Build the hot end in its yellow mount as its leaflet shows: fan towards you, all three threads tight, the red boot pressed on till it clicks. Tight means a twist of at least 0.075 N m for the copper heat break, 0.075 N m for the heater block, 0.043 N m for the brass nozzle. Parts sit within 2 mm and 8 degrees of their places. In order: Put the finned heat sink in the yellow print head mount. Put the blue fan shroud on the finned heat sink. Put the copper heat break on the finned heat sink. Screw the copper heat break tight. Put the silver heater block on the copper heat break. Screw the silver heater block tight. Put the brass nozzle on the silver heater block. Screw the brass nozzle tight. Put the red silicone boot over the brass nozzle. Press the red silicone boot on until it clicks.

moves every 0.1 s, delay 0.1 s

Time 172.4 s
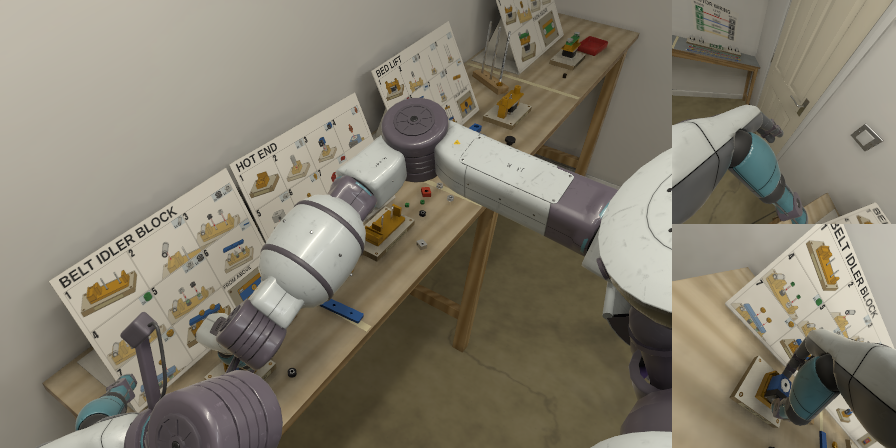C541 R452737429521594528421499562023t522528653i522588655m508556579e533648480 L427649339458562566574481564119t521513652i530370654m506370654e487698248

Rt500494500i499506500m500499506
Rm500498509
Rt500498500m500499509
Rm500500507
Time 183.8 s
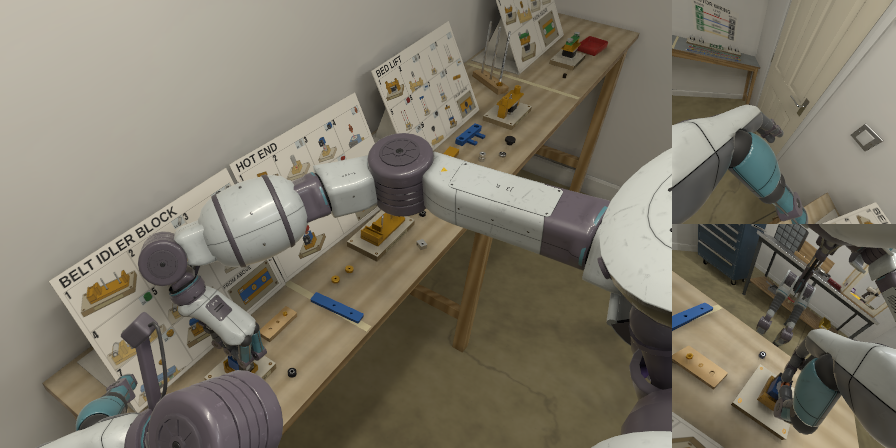C541 R451737430500600500585500448000t525542632i528569635m509554586e528661472 L427649339458562566574481564119t521513652i530370654m506370654e487698248

R502499502
R501499501
hold
R500499500
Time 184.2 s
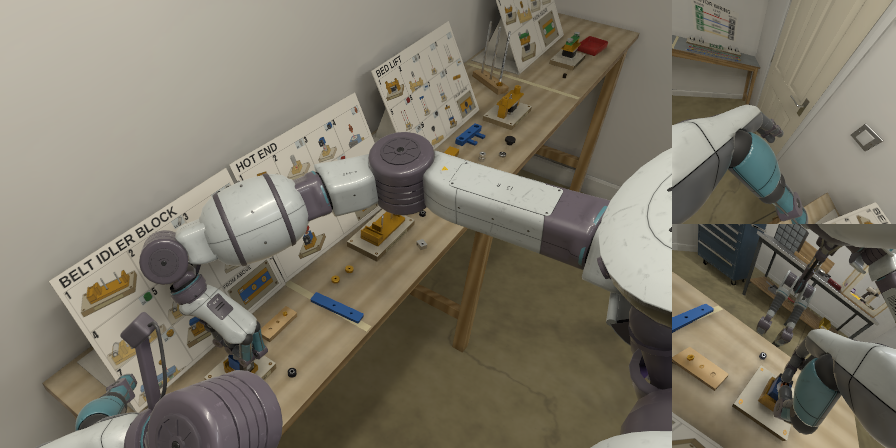C541 R452737430500600500585500448000t525542633i528569636m509554586e528661472 L427649339458562566574481564119t521513652i530370654m506370654e487698248

hold
hold
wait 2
R500499500
R499498499
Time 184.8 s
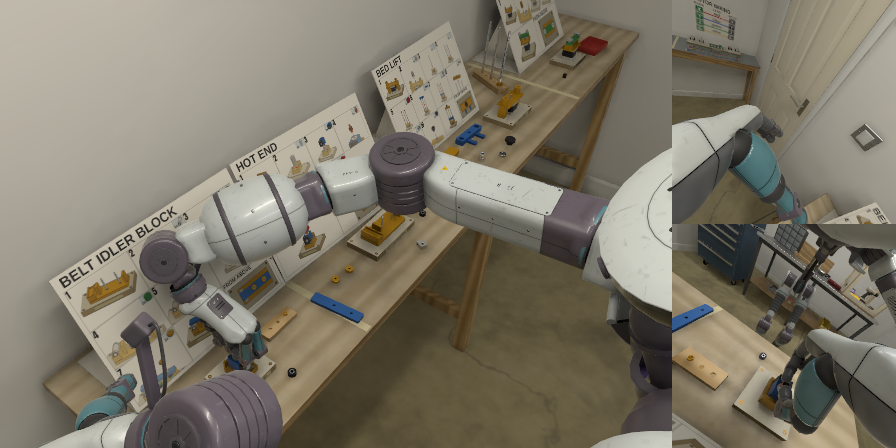C541 R452737430500600500585500448000t525542633i528569636m509554586e528661473 L427649339458562566574481564119t521513652i530370654m506370654e487698248

R498498499
hold
hold
hold
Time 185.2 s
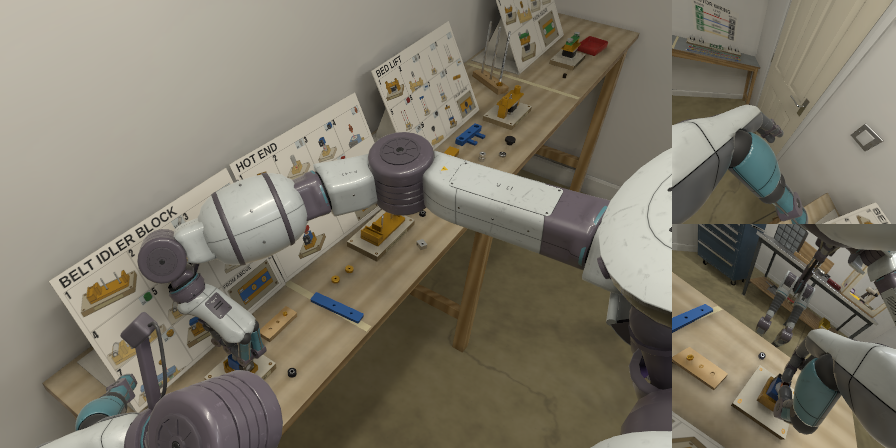C541 R451736430500600500585500448000t525542633i528569636m509554586e528661472 L427649339458562566574481564119t521513652i530370654m506370654e487698248

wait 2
R499501500
R499503501e500498499
R499503500
R500503500
R501502499
